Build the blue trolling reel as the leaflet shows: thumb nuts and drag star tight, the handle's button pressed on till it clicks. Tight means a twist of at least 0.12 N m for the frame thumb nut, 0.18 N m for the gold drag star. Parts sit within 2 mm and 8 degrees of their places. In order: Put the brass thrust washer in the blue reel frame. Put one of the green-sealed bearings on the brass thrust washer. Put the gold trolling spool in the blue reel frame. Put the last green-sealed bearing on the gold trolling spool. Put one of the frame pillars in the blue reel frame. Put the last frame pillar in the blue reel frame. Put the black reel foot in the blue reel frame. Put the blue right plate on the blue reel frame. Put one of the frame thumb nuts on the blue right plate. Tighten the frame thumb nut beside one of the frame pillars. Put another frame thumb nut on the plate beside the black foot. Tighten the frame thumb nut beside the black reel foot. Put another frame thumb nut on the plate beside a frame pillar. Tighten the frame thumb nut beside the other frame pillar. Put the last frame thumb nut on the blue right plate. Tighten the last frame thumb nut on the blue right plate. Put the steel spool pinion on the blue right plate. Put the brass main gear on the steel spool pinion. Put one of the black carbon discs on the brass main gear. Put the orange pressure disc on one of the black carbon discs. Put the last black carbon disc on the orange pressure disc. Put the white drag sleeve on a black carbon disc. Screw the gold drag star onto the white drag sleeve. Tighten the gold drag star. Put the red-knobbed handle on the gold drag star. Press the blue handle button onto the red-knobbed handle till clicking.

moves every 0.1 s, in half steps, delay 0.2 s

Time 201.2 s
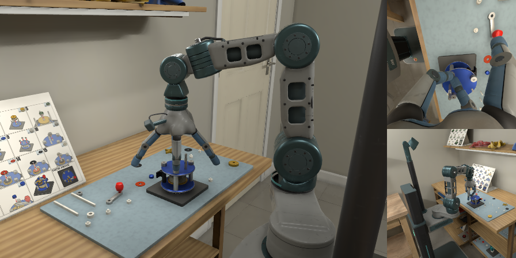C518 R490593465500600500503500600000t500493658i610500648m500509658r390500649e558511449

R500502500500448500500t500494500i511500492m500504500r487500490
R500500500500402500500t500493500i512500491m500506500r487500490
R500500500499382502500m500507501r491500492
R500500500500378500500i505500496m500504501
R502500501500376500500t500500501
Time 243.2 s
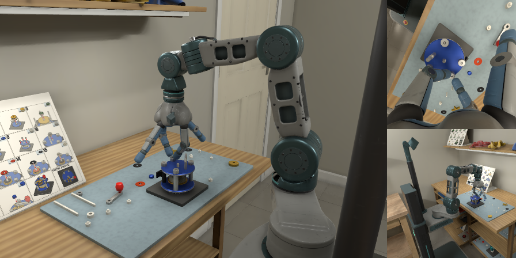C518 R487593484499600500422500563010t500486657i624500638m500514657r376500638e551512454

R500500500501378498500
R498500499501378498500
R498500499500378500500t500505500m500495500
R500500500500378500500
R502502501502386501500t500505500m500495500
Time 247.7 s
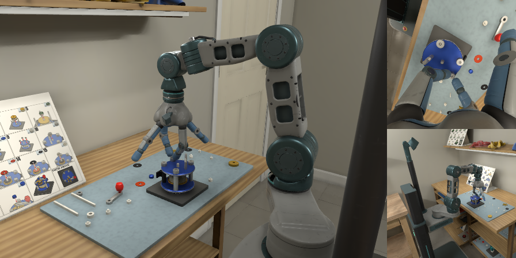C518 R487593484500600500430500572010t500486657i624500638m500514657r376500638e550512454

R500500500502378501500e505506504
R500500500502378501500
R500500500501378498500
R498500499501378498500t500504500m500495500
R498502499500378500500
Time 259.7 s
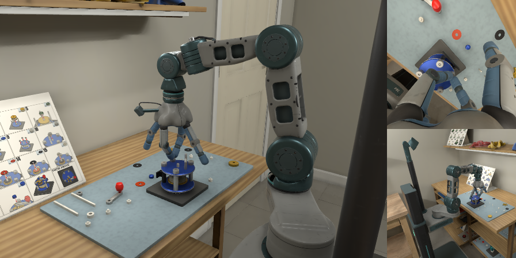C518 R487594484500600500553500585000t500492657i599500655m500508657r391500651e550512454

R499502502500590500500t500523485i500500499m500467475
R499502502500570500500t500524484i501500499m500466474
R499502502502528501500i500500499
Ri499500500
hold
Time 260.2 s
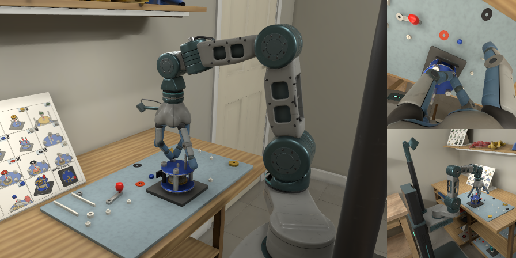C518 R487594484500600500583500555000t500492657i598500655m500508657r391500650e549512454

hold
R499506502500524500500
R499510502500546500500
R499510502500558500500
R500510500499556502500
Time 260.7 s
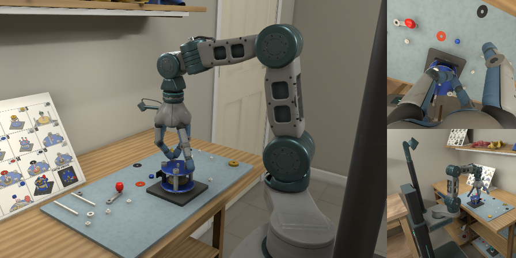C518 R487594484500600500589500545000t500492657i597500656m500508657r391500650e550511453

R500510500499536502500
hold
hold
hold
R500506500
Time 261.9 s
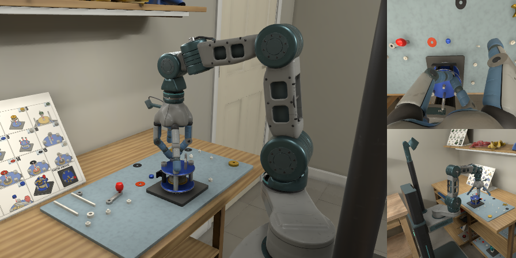C518 R487594485499600500599501515000t500491656i610500649m500508656r384500645e550511453

R500500500m500503500
Rm500499500
hold
hold
R498480499500498500500r500500501
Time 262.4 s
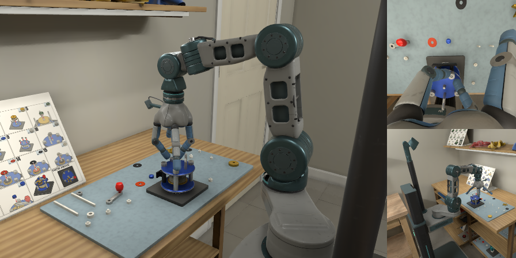C518 R487594484499600500599501515014t500484658i624500638m500517658r377500638e550511453

R492462497500492500500t500494500m500505500
R472464492500472500500t500493500m500507500r499500500
R449478485501450498500
R434492482501434498500
R431502479500428500500
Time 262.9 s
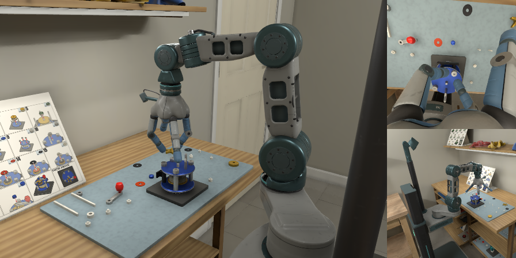C518 R483588483499600500596501529023t500479658i624500638m500521658r376500638e549511453

R433508480500428500500
R433510480500428500500
R431510479500428500500e442518507
R431510479500428500500e442522507
R431512479502428501500
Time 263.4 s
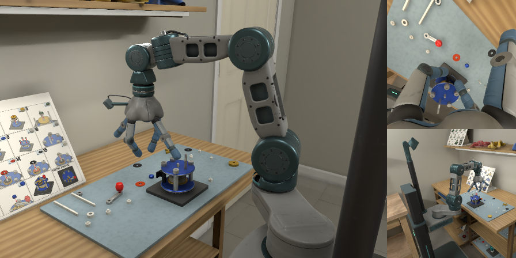C518 R465589478500600500559500581027t500477658i624500638m500523658r375500638e534513454

R431512479502428501500
R431510479500428500500
R431512479500428500500
R431516479499430502500
R433522480499430502500
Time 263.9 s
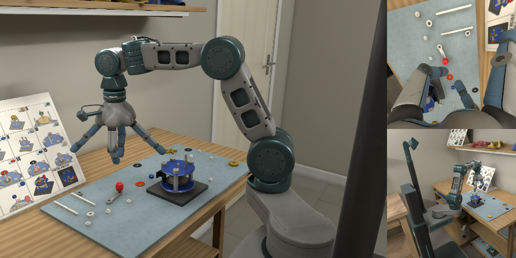C518 R447591472501600500496500600027t500477658i624500638m500523658r375500638e518519455

R434524482502430501500
R433526480502430501500
R435526480502434501500
R443528483499440502500
R459534488499458502500
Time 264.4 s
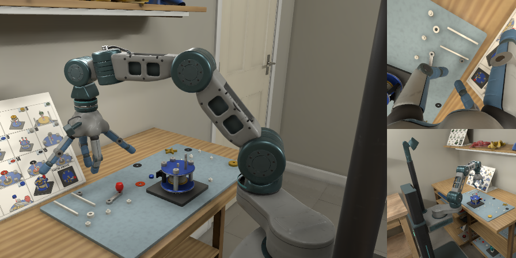C518 R429597467501600500437500577027t500477658i624500638m500523658r375500638e501527453

R478538493502476501500
R491534498502490501500
R498524499e498512503
R500512500
R500504500
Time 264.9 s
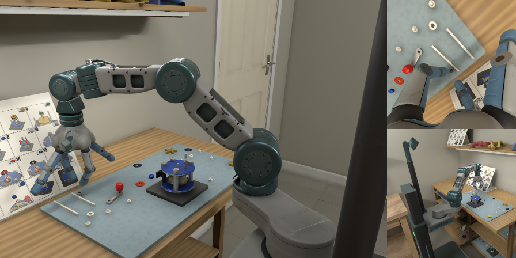C518 R421606465501600500418500557027t500477658i624500638m500523658r375500638e492533452

hold
hold
hold
R501518498
R501534498
R500534500
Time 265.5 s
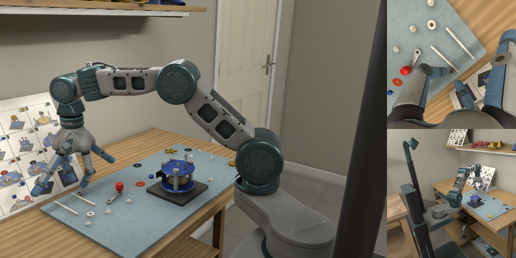C518 R421607465500600500418500557027t500477658i624500638m500523658r375500638e492534452

R499524502
R502514501
hold
hold
hold
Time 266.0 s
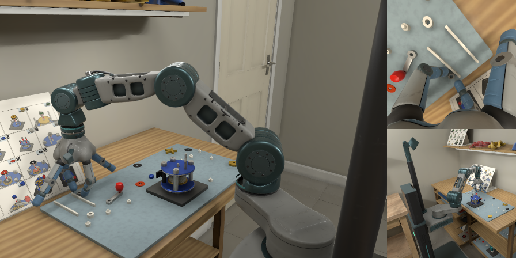C518 R421614465500600500418500557027t500477658i624500638m500523658r375500638e491535452

hold
Rt500505500m500494500
hold
Rt500505500m500494500
Rt500506500m500494500
Rt500505500m500494500
Rt500506500m500494500
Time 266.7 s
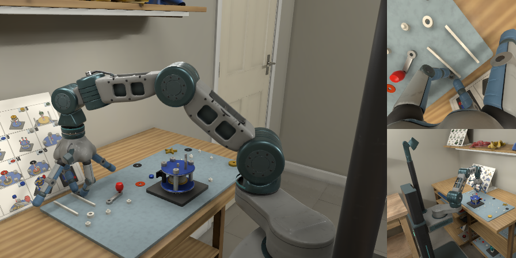C518 R421614465500600500418500557017t500482658i624500638m500518658r375500638e491535453

Rm500494500
Rt500505497i499500501m500492495r501500501
Ri497500503m500491494r503500503
Rt500507497i496500504m500489495r504500504
Ri496500504m500492497r505500504
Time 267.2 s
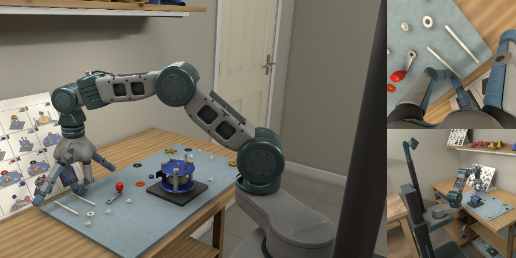C518 R421614465500600500418500557006t500488658i624500638m500513659r375500638e491535453

Rt500505499i496500503m500492497r504500504
Rt500506497i496500503m500491495r504500503
Rt500507496i496500503m500490494r506500505
R500498500i493500505m500488493
R500494500t500508496i493500505m500487493r506500504
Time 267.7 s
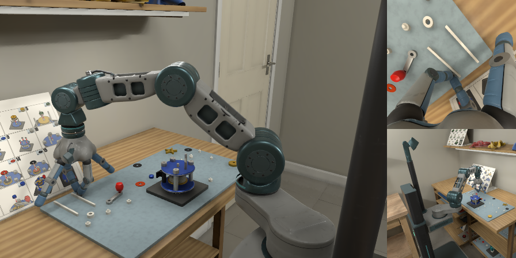C518 R421614465500600500418500557000t500491657i618500643m500508656r381500643e491535453

R500486500t500509495i493500505m500486492r502500502
R500480500t500510495i493500505m500485491r502500501
R503474500500498500500t500510494i493500504m500484490r504500503
R512468501500494500500t500511494m500483489
R532464504500486500500t500512493i496500502m500481488r505500503
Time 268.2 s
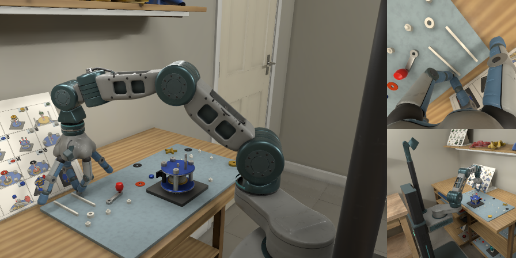C518 R422611465500600500418500557000t500491657i609500649m500508657r387500648e492534452

R556464509500478500500i495500503r501500501
R576462511500470500500i494500503
R589462513498466499500r502500501
R592462513498464499500r501500500
R594464514498464499500
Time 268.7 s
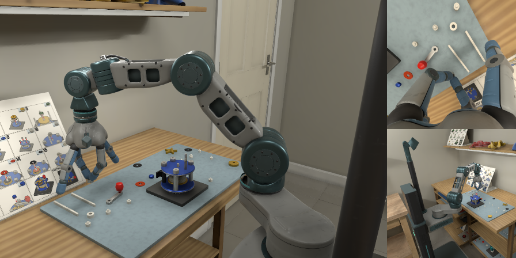C518 R432602466500600500410499544000t500491657i602500654m500508657r391500651e503527453

R594464514501462498500i499500501r503500501
R594464514501462498500r506500503
R592464513498462499500r507500504
R592464513498464499500i499500500r507500504
R594466514500464497500
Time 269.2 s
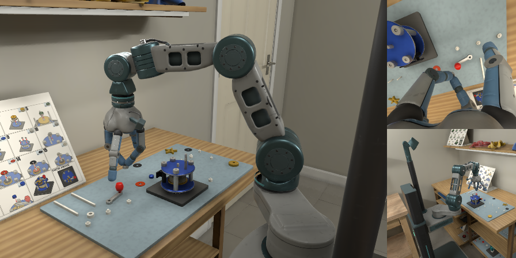C518 R456593470499600501401499512000t500491657i598500656m500508657r395500652e527517454

R595470513500462497500
R594478514500462497500
R587488514500466497500
R563510509498474499500
R538528506498484499500
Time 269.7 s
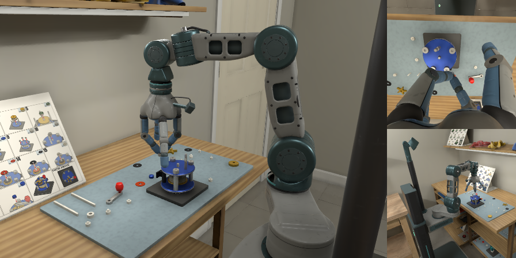C518 R484584474499600500403499474000t500491657i597500656m500508657r402500656e554511451

R518530503
R504524501
hold
R500504500
R500500500
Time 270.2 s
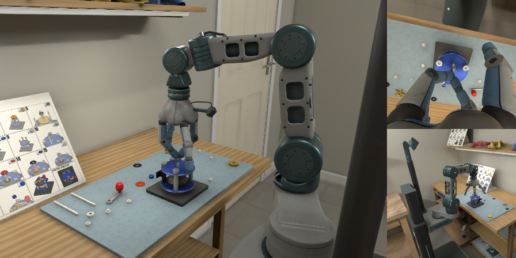C518 R491590475500600499406500465000t500491657i597500656m500508657r402500656e557511451

hold
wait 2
R500502500502500501500
R500506500
R500508500
R500508500
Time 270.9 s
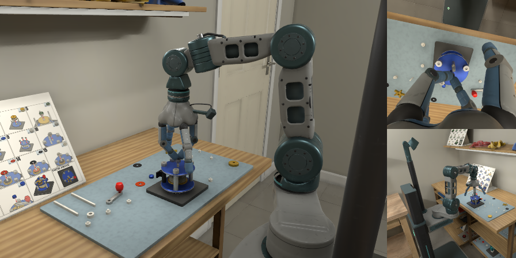C518 R491591475500600500406500465000t500491657i597500656m500508657r402500656e557511451

R500508500
R500506500
R500504500
hold
hold
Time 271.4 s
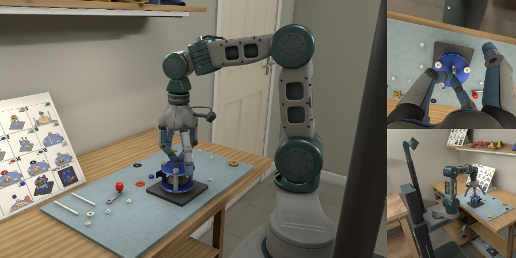C518 R491593475499600500406500465000t500491657i597500656m500508657r402500656e557511451

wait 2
R500504500
R500508500
R500508500
R500506500
Rt500508495i507500497m500487491r493500496
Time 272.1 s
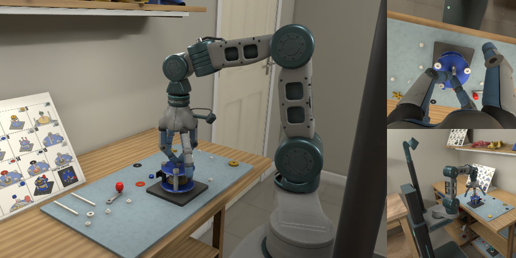C518 R491594475500600500406500465000t500491657i597500656m500508657r402500656e557511451

Rt500500499i515500492m500499498r485500491
Rt500494501i522500486m500507501r479500486
Rt500493501i518500487m500508501r482500487
Ri513500490r487500490
Ri508500493r492500494
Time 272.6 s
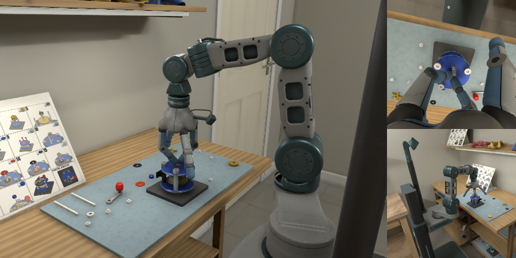C518 R491594475499600500406500465003t500488657i613500647m500510656r387500647e557511451

hold
Rr498500498
hold
hold
R503480502
R508462509t500494500m500507500
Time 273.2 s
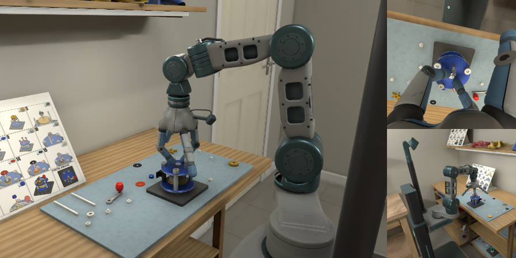C518 R491594475499600500406500465013t500484657i624500638m500516657r376500638e557511451

R530462530500502500500t500483500m500517500
R553476553500504500500
R569492568500506500500
R574504572501508498500
R574516572501508498500e527506510
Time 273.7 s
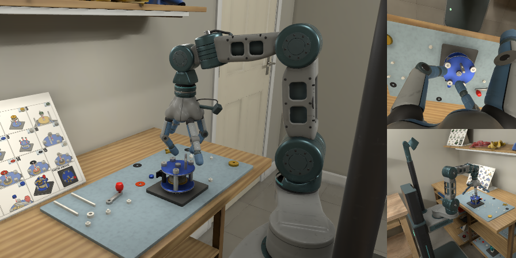C518 R497588481499600500406499466038t500471657i624500638m500528657r376500638e561511450

R571524572500508500500
R574528572500508500500
R571528572501508498500
R571528572501506498500
R574528572502506501500
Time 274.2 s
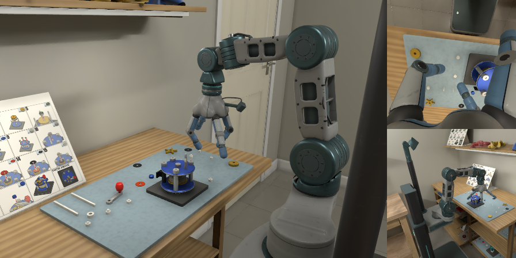C518 R516592500500600500404499473047t500467657i624500638m500533657r376500638e568512453

R570528571502508501500
R563528563501508498500
R542534544
R524540525
R511536508
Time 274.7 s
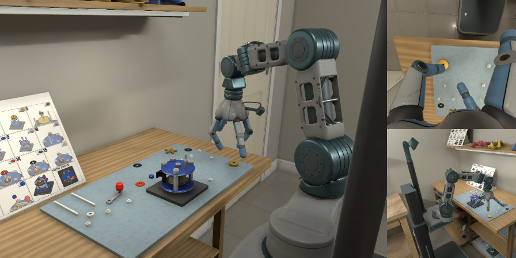C518 R535600520500600499402500479047t500467657i624500638m500533657r376500638e571514461

R503526502502502501500
hold
R498504499
hold
hold
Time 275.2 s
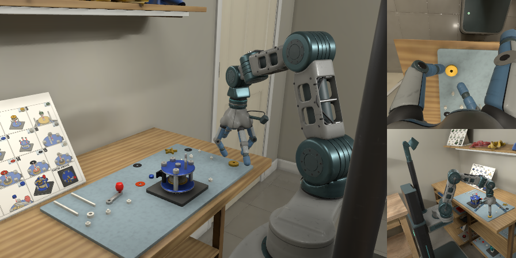C518 R538607522499600500402499480047t500467657i624500638m500533657r376500638e570515463

hold
R500516500
R500534500
R500536500
R500526500
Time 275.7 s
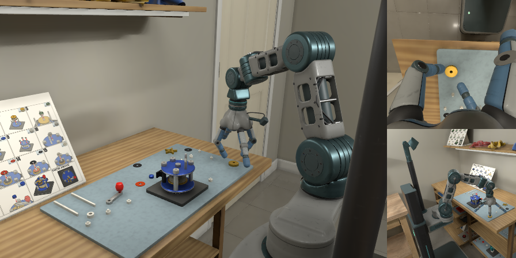C518 R537609522500600500402500480047t500467657i624500638m500533657r376500638e570515464

R500512500501500498500
R500504500
hold
hold
hold
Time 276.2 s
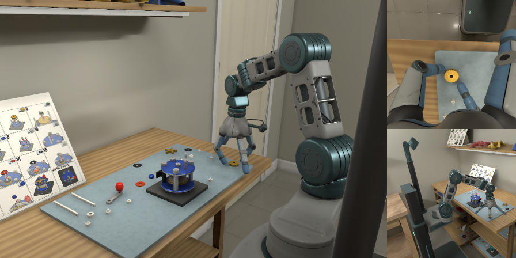C518 R537614522500600500402500480047t500467657i624500638m500533657r376500638e569516465

Rt500505500m500496500
hold
Rm500496500
Rt500505500m500496500
Rt500505500m500496500
Rt500505500m500496500
Rt500505500m500496500
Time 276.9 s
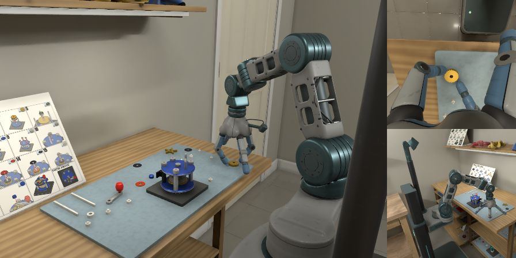C518 R537614522500600501402500480037t500472657i624500638m500529657r376500638e569516465

Rt500499500m500496500
Rt500499500m500496500
Rt500501500m500499500
Rt500507498i499500502m500493497r501500501
Ri497500503r503500503
Rt500506498i496500504m500493497r504500504
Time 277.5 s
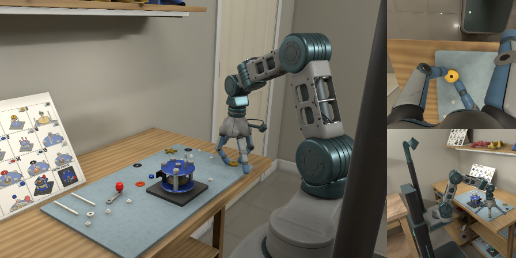C518 R537614522500600501402500480028t500476658i624500638m500523658r376500638e569516465

Rt500504499i494500505m500495498r504500504
Rt500503499i494500505m500495498r504500503
Rt500504498m500494497r504500503
Rt500505498i494500504m500492497r503500503
Rt500505497i495500504m500491496r507500505
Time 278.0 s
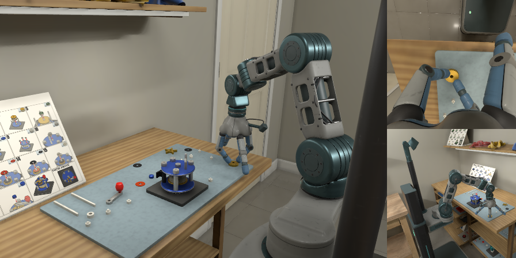C518 R538614522500600501402500480017t500482656i618500644m500518655r381500643e569516465

R500496500t500506497i494500504m500490495r507500505
R500492500t500507497i494500504m500489495r505500504
R500484500t500508496i497500502m500488494r506500504
R498480499t500509496i495500503m500487493r505500503
R494472495t500509495i495500503m500486492r502500501
R488464489t500510495i495500503m500484492r503500502
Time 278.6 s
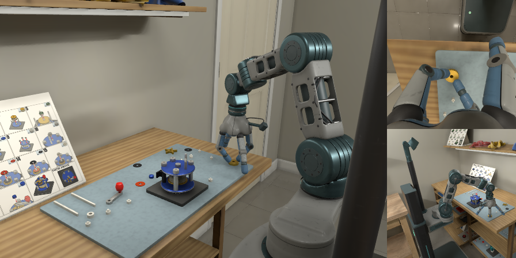C518 R537612522500600501402500480017t500482656i609500650m500518656r390500650e569516464

R475458469i495500503m500484491r505500503
R459456450
R447452434i496500502
R442448427497502500500
R438446425r502500501
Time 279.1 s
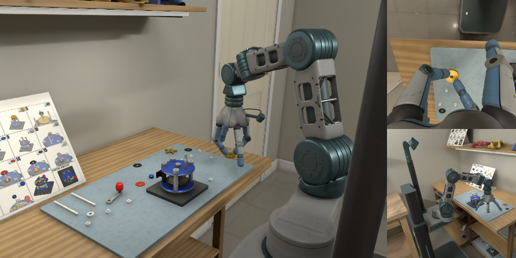C518 R532603516500600501402500480017t500483656i603500653m500518656r396500653e570513459

R437446424i497500501r502500501
R437448424
R437448424
R437448424498502499500i499500501r502500501
R437446424
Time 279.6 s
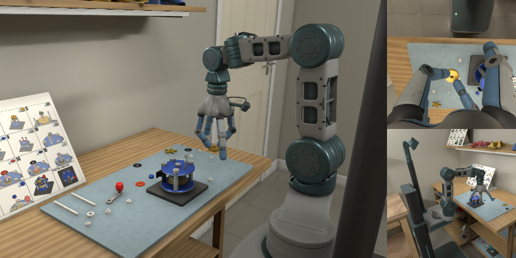C518 R517589496500600501402500481017t500483656i599500655m500518656r398500654e570510449

R438452425
R442462430499500502500
R454488444
R468512462
R486526482
